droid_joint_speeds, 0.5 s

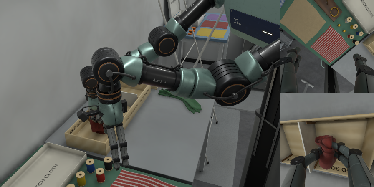R joints 42 6 32 -8 -82 -52, 565 -345 105, -16 -20 -97, 63 73 -26, 13, tips 0 -16 145, 12 14 146, -12 15 147. L joints 44 -17 64 -13 -109 98, 613 97 312, 0 0 -100, 0 -100 0, 126, tips 0 75 145, 12 -74 147, -12 -74 147. Torso joints 940. Base. Camera 733 662 800, -29 -82 -50, -94 34 -1

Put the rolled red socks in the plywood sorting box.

[0.00, 0.04, -0.12, 0.26, 0.30, -0.07, 1.00, 0.000, 0.000, 0.000, 0.000, 0.000, 0.000, 0.000, 0.000, 0.000, 0.00, 0.00, 0.00, 0.00, 0.00, 0.00, 0.00, 0.000, 0.000, 0.000, 0.000, 0.000, 0.000, 0.000, 0.000, 0.000, 0.000, 0.000, 0.000, 0.000]
